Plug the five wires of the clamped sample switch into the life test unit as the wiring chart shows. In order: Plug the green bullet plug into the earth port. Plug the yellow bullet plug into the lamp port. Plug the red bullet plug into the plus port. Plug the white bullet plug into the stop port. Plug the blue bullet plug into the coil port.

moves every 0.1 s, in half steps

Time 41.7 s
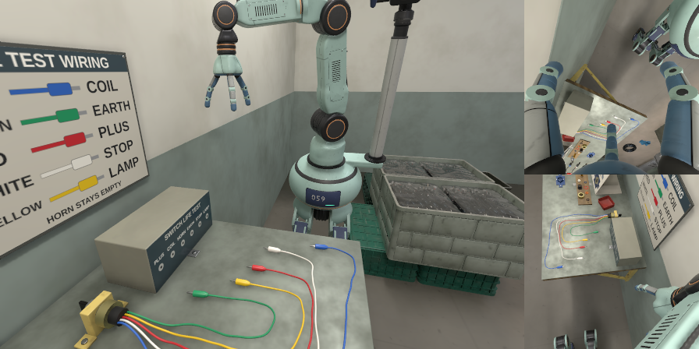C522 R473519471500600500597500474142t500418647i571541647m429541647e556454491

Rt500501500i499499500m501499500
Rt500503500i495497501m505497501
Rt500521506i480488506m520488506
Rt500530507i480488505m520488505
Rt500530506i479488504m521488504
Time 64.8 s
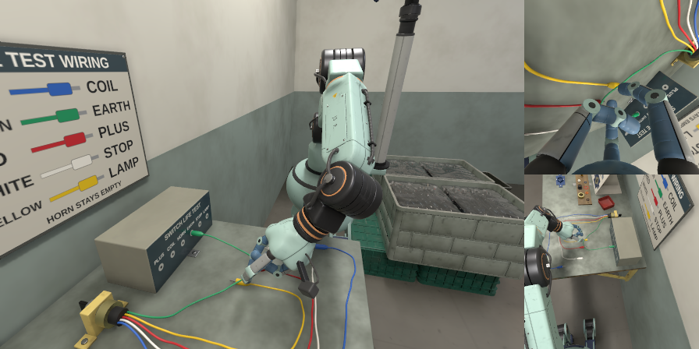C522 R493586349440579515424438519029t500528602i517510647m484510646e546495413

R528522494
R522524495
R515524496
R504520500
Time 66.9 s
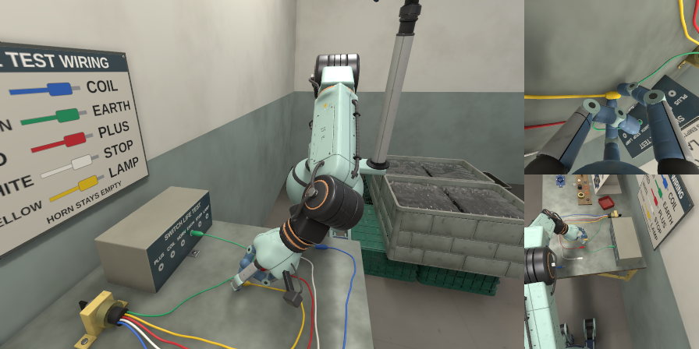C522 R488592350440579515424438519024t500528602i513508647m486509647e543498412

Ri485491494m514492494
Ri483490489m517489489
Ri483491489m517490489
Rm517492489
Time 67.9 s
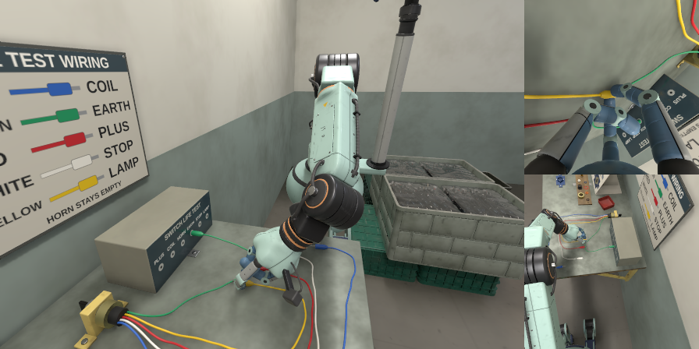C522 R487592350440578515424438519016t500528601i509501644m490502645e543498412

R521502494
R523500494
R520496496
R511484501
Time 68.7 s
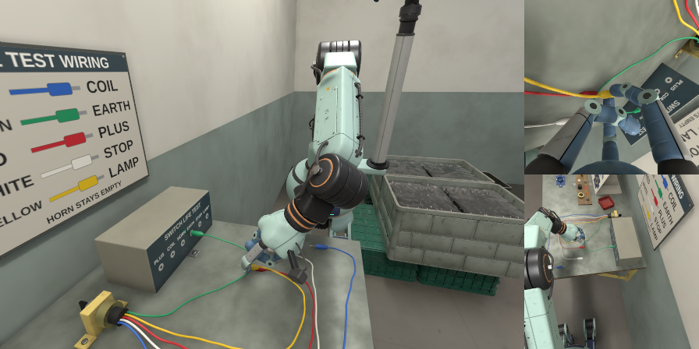C522 R489584356441579515423439520016t500528601i510500644m490501644e544489418

R465478581500502500500
R464488583500504500500
R464494583
R464498583501504498500
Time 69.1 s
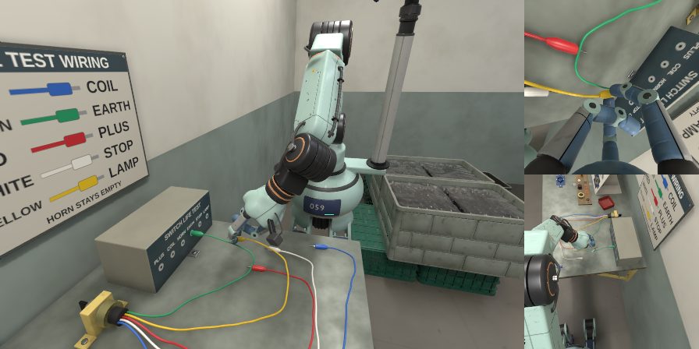C522 R481581375441579516424439521016t500528601i510500644m490501644e542478429

R463500580
R471502564
R480502546
R488500530
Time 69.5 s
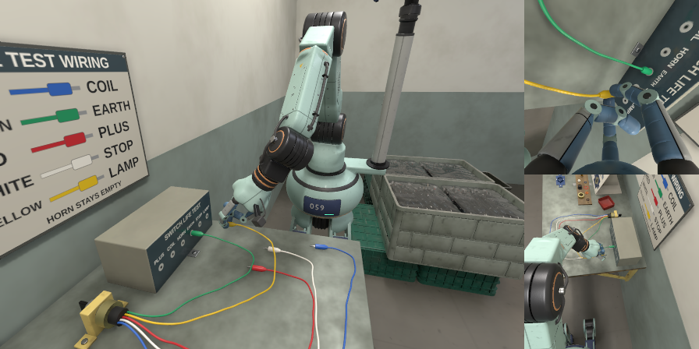C522 R475581389442579517424439522016t500528601i510500644m490501644e540473435

R493500519
hold
hold
hold
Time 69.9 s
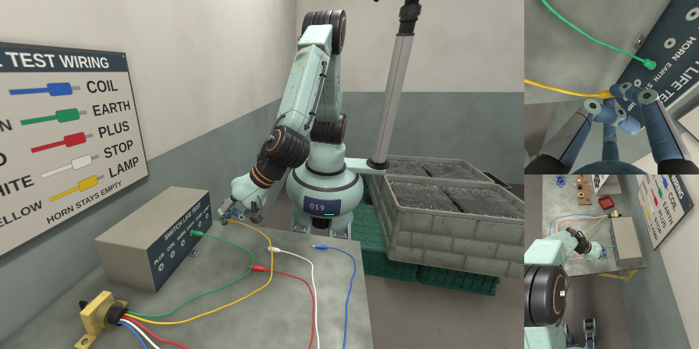C522 R474581391442579517424439522016t500528601i510500644m490501644e540472437

Rt500500501i483496489m517495489
hold
hold
Rt500500498i483498490m517497490
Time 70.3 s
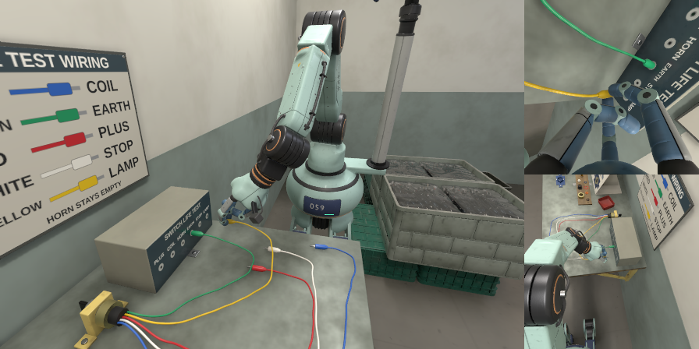C522 R474581391442579517424439522016t500528601i510498643m490499643e540472436

Ri483499491
hold
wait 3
R492502507501502503500
R485502517502504505500
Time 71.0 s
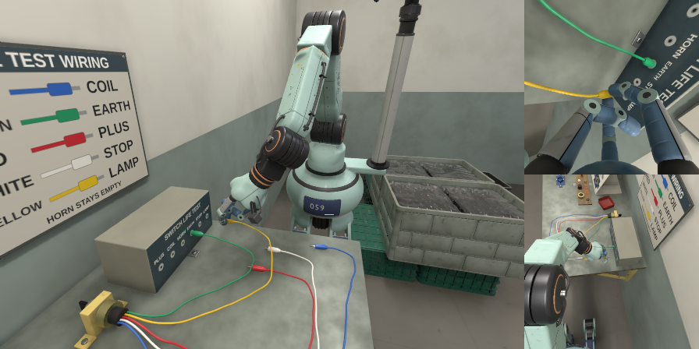C522 R473581393441578518425438522016t500528600i510498643m490499643e540472436

R480504523502506505500
R477504524501506507500
R477504520
R480502513
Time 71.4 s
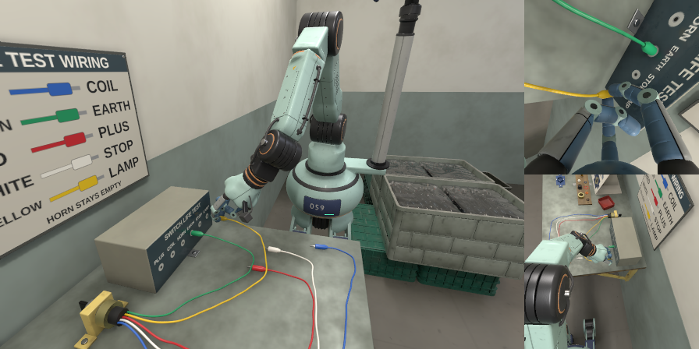C522 R468582397438576520428435524016t500528600i510498643m490499643e538473437

R485500508
R487500505
R489500504
R489500504
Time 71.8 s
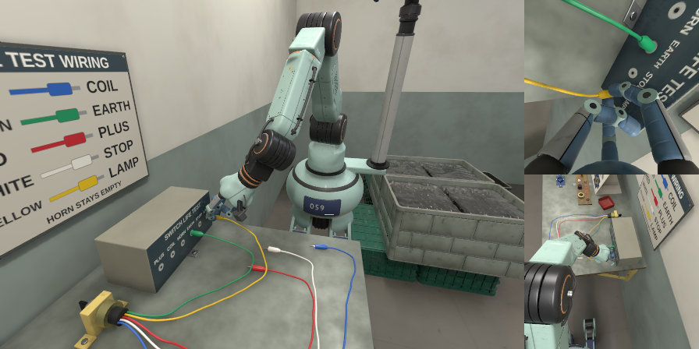C522 R466582398439576520428435524016t500528600i510498643m490499643e537473437

R490500502
R490500502
R489500504
R487500505
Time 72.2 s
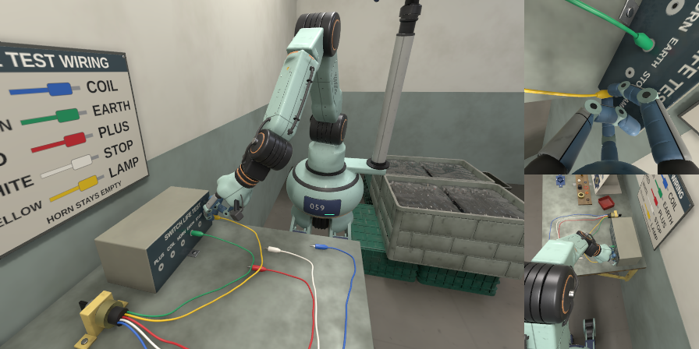C522 R464582399438576520428435524017t500528600i510496642m490497642e536473437

R485500504
R487500505
R489500504
hold
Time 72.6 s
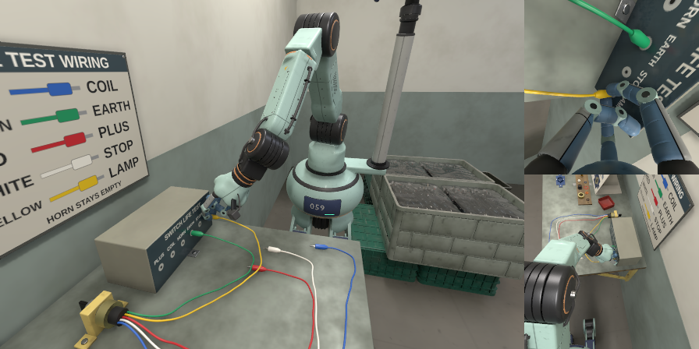C522 R462582399439576520428435524018t500528600i510494641m490496641e535473437

R500500500
R507502499
R507502499
R503500499
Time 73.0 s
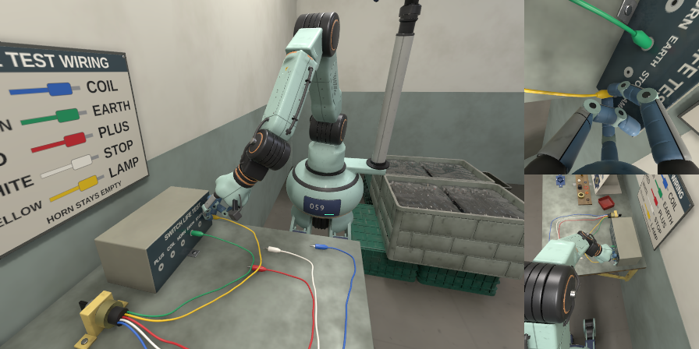C522 R463582399438576520428435524017t500528600i510496643m490498643e535473437

hold
hold
Ri503503500m497503500
Ri508505499m492505499
Ri508505499m492505499
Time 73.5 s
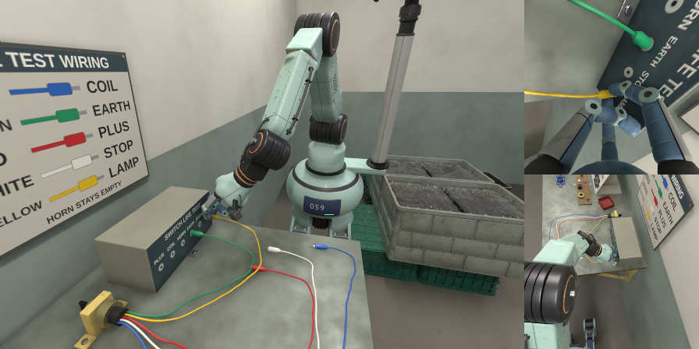C522 R463582399438576520428435524019t500528600i512498642m488500642e535473437

Ri509505499m491505499
Rt500500501i505507503m495506503
Ri501507504m499506504
Rt500500502i496506504m503504504
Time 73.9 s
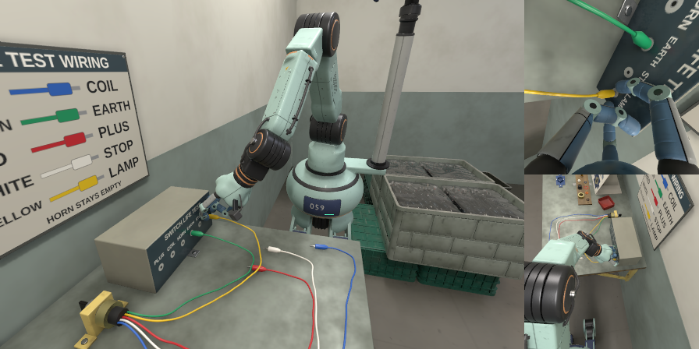C522 R463582399438576520428435524030t500528601i520504643m480506644e536473437

Ri491508503m504503503
Ri489510502m507504502
Ri491512502m507506502
Ri497515503m506508502
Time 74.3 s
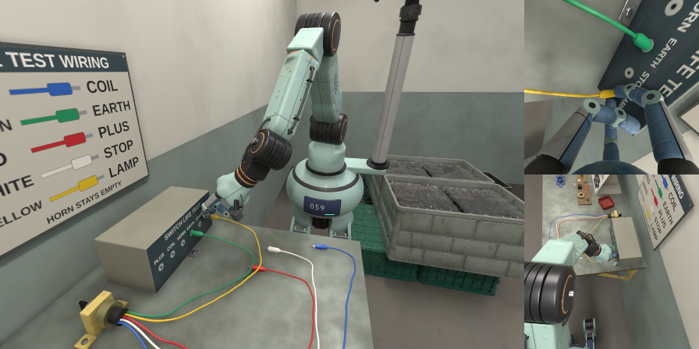C522 R464582399438576520428435524022t500528602i510507645m485507646e536473437

Ri506516504m502509502
R494500504i511515504m497510501
R508502502499498497500
R526502497499494493500
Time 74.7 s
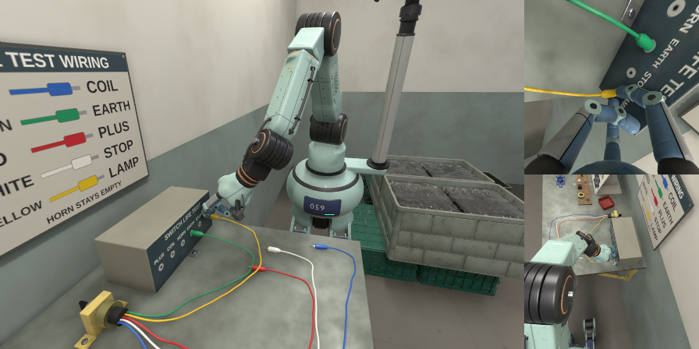C522 R465582399439577520427436524027t500528603i513512647m487513647e536472437

R529504494499494493500t500500498i506495499m494494499
R526506493i503487497m497492499
R516504495t500500499i499490498m499494499
R507502499t500500501i498499500
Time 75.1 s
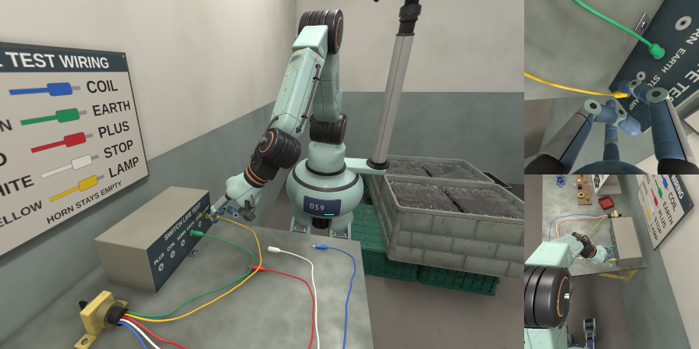C522 R471583397441579518425438522030t500528601i519507646m482509647e538471438

Rm501501500
R500500500
Rt500500501i495498500m506498500
Ri489494499m511494499
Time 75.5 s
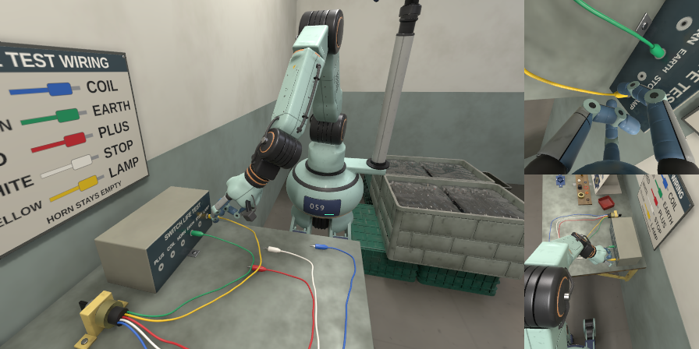C522 R471583397441579518424438522028t500528602i517509647m484509647e538471438

Ri488494498m511494498
Ri490495497m509495497
Ri492496496m507496497
Ri488495494m510494495
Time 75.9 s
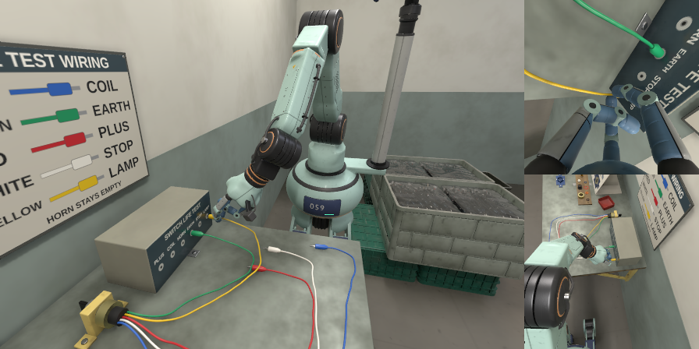C522 R471583397441579518424438522015t500528603i509504646m492504646e538471438

Ri484494491m514493493
Ri482494490m515493492
Ri480495488m517494490
Ri479497488m519495488
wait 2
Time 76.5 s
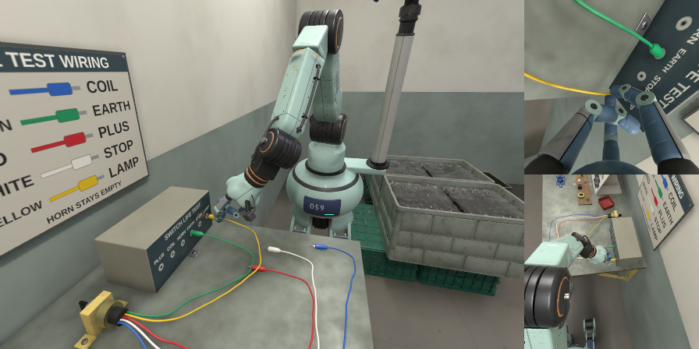C522 R471583397441579518424438522013t500528603i508502646m493502646e538471438

R493500501
R485500504
R481500506t500500499i496502498m504502498
R479498507i493507498m507506498
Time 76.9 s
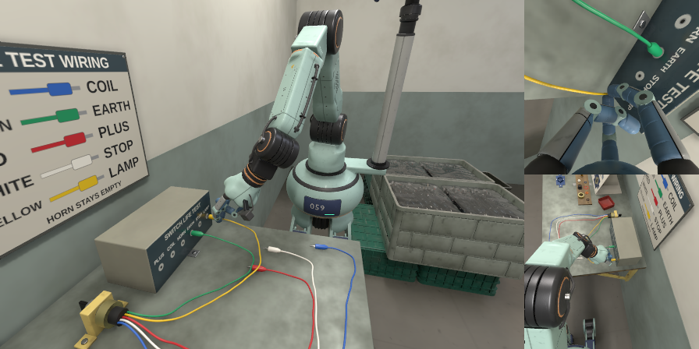C522 R469583398441579517424439522014t500529602i507497644m492497644e538472438

R476498508t500500501i490512498m511511498
R474498507t500500501i490512499m511511499
R474498507i490511499
R479502507i488511499m513510498
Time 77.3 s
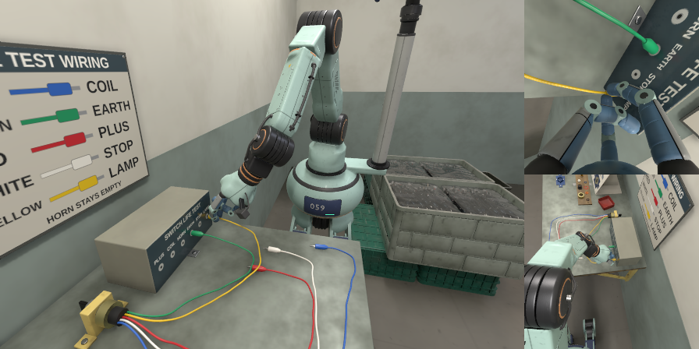C522 R467582398441579517424439522016t500528603i509495644m491496644e537471439

R479504507
R481506506
R492508503
R502508501
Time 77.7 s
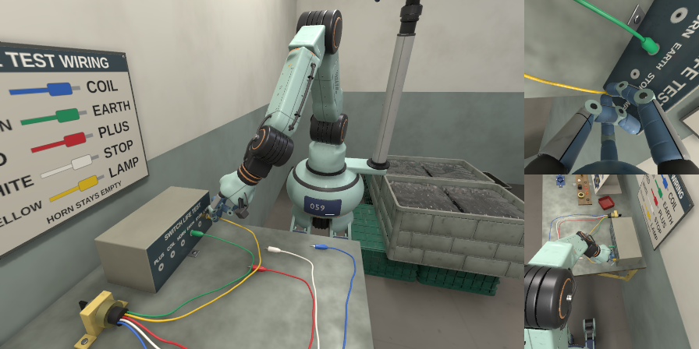C522 R467582398441579517424439522016t500529603i509495644m491496644e537471439

R510508498
R515508496
R510506498
hold
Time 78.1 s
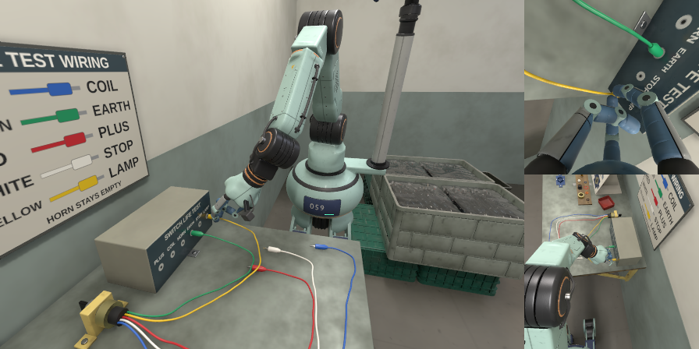C522 R470583398441579518424438522017t500529603i510506648m492506647e538472438

Ri492495495m507494495
Rm509490492
Rt500500498i504503499m497500497
Ri508507500m493506499
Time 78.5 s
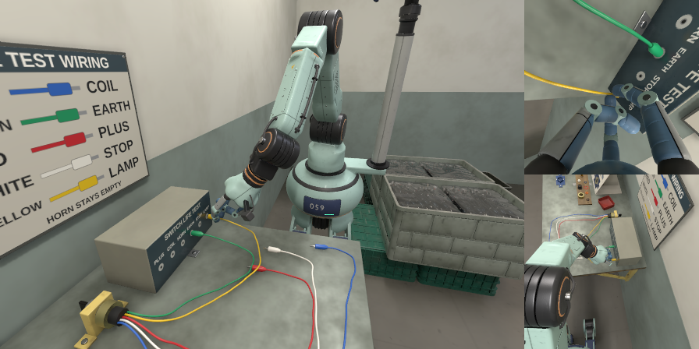C522 R470583398441579518424438522016t500529602i510504647m492502645e538472438

Ri508509500m494510500
R500500500i510510502m491511503
Ri503502501m496504502
Rt500500501i499498500m498499502
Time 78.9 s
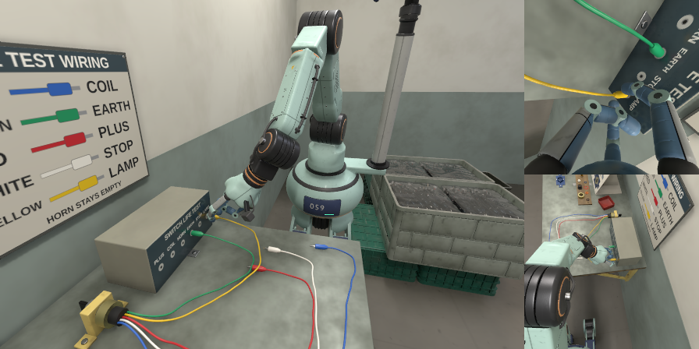C522 R470583398441579518424438522033t500529601i520514648m484513646e538472438

Ri497495499
Rt500500501m500497500
Rt500500501
hold
hold
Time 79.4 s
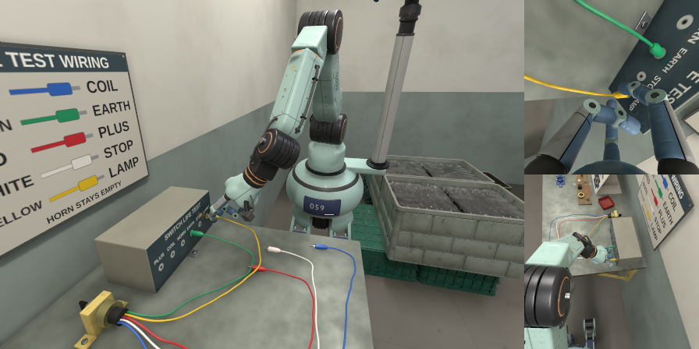C522 R470583398441579518424438522029t500529602i517510647m484510647e538472438

R504498497
R507496495
R508496497
R505498498
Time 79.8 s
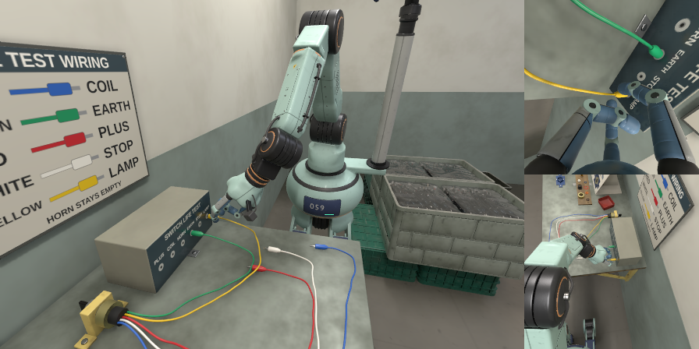C522 R471583397441579518424438522029t500529603i517510647m484510647e538471438

R503500499
R500500500500498500500
hold
hold
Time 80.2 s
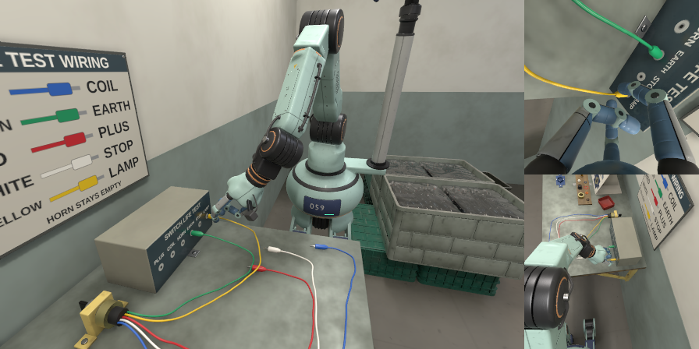C522 R471583397441579517424438521029t500529602i517510647m484510647e539471438

Ri491495500m508495500
Ri489494498m511494498
Ri488493497m511493497
Rm507496497
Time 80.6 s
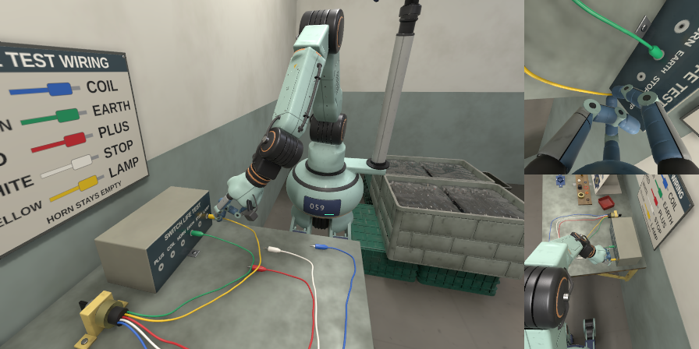C522 R471583397441579517424438521014t500529603i508504646m493504646e539471438

Ri496498498
hold
Rt500500499
Rt500499498
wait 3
R492500503t500500501
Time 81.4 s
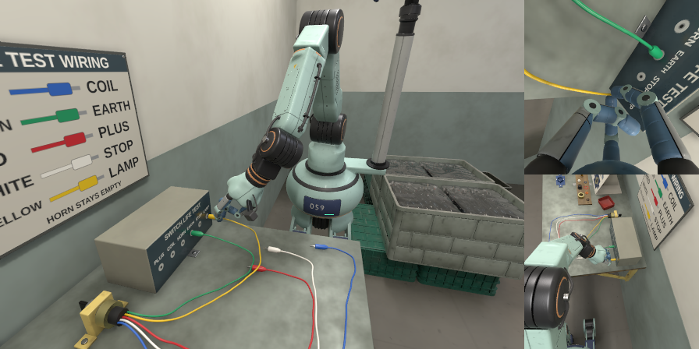C522 R471583397441579517424438521013t500528600i507503646m493504646e539471438

R484500505t500501502
R481498506i494499498m506499498
R479498506i490503498m510503498
R477496506i487508498m513507498
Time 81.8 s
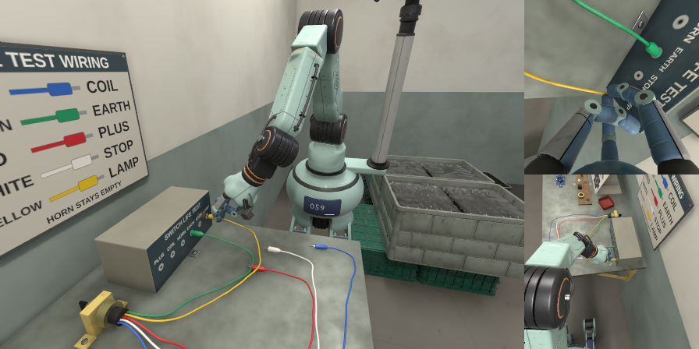C522 R469582398441579517424439521014t500529603i507496644m492496644e538471438

R477496506t500499499i486509498m514509498
R477498506t500499498i488510498m513510498
R479502507i488510496m513510496
R481506506
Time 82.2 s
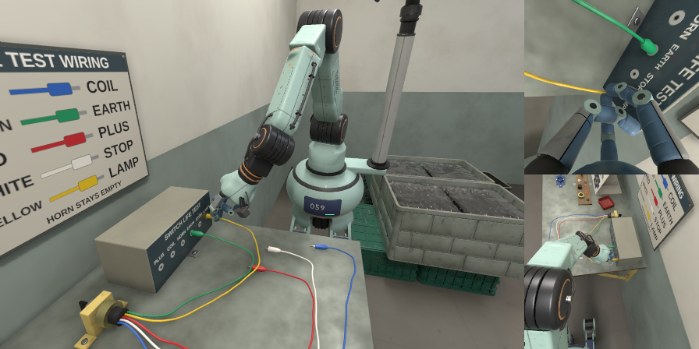C522 R467582398441579517424439521015t500528601i508494644m493494644e537471439

R484508505
R492506503
R504506500
R513506495
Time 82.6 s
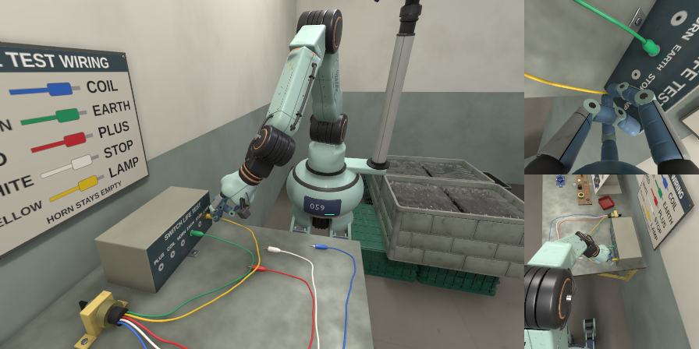C522 R468582398441579517424439521013t500528600i508498644m493498645e537471439

R518504495
R513502497
Ri494497497m504497497
Rt500500499i491494494m506493494
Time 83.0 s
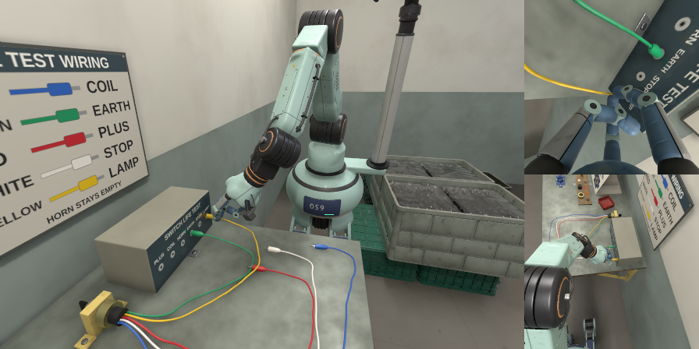C522 R470583397441579517424438521015t500528601i508506647m493506647e538471438

Ri488491491m508490492
Ri495496495m500497496
Rt500500501i508505499m492505499
Ri508506500m493507500
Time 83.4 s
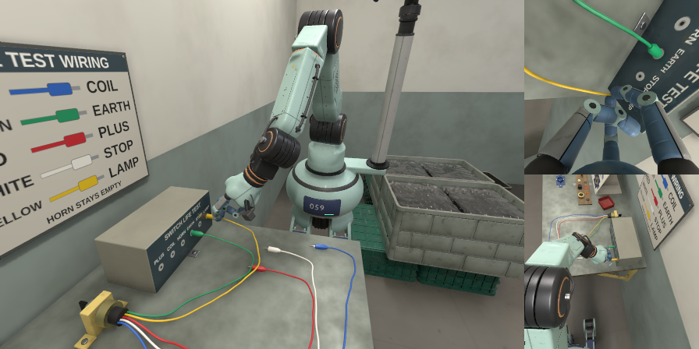C522 R470583397441579517424438521014t500528600i507504644m492503643e538471438

Rt500501502i509507501m490509502
Rt500501502i506504502m494505503
Ri503502502m497502502
Rm500499501
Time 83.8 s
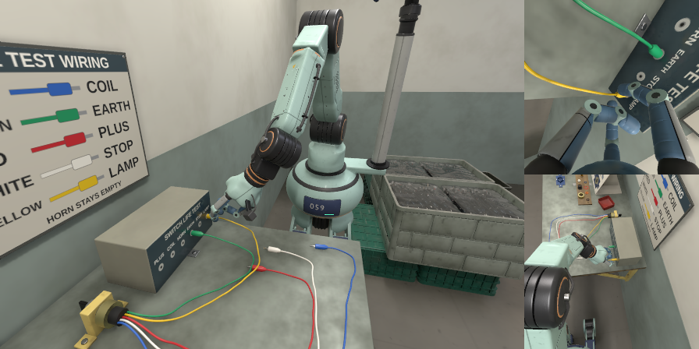C522 R470583397441579517424438521029t500529602i516510646m483511646e538471438

Rt500499499
Rt500499498i500499500
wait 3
R508484493t500500501
R519466485
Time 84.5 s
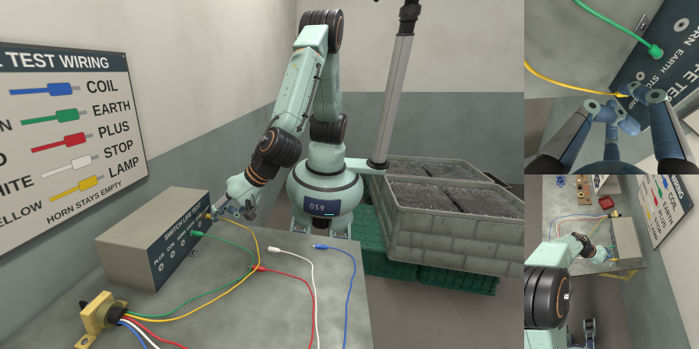C522 R471581397441579517424438521028t500528601i517509647m484509646e539471439

R534462463t500501502
R547466441
R552480430500498500500
R552494425
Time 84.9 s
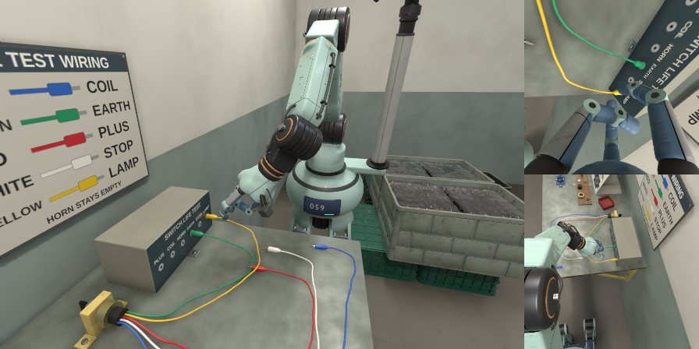C522 R480574385440579516424438521029t500529603i517509647m484509646e543471437

R551504423500498500500
R550510422500496500500
R550520422
R546530429498496499500
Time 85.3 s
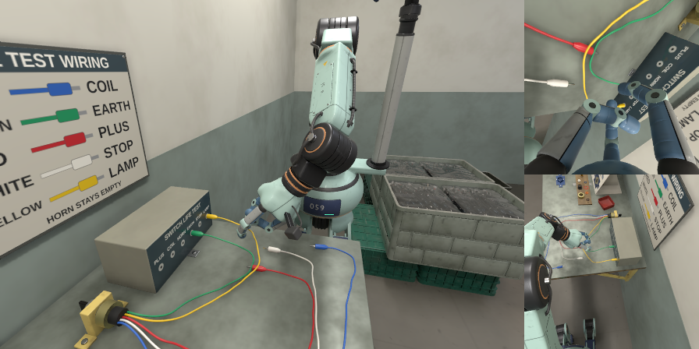C522 R491576368440579516424438520029t500529603i517509647m484509646e546478427

R534536450
R519536469
R510526485
R502516496
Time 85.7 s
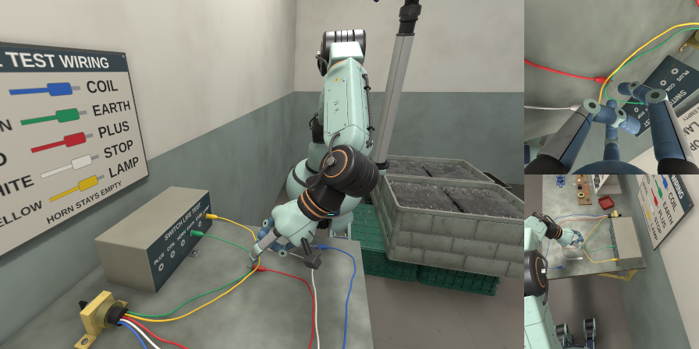C522 R496583360440579514424438519029t500529603i517509647m484509646e548485420

R500508500
hold
R500500500
hold
hold
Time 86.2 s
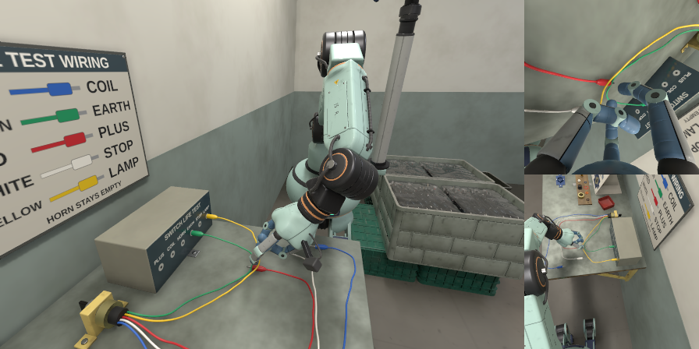C522 R497585360440579514423439519029t500529603i517509647m484509646e548485420

R512504499500498500500
R524510496
R528516494502498501500
R527520495
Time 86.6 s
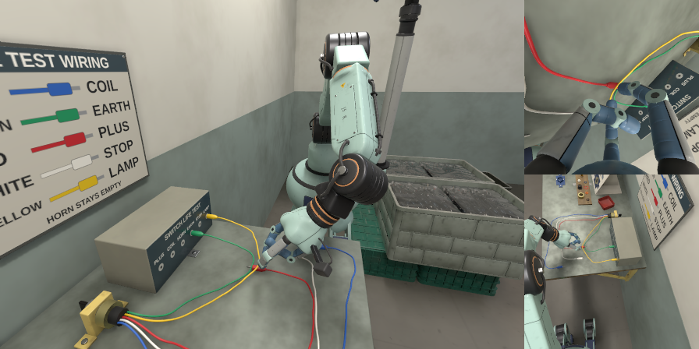C522 R500587359440579514423438518029t500529603i517509647m484509646e549486419

R521524497500498500500
R515526496
R508522497
R503518499
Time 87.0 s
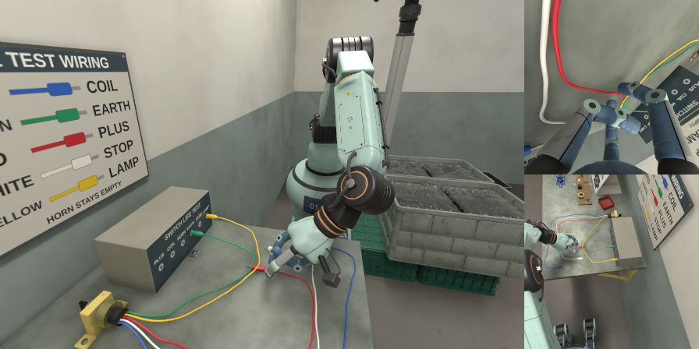C522 R504592358440579513423438517029t500529603i517509647m484509646e551489417

R489510504
R477502506
R471502506m499500501
R471502506i499500501
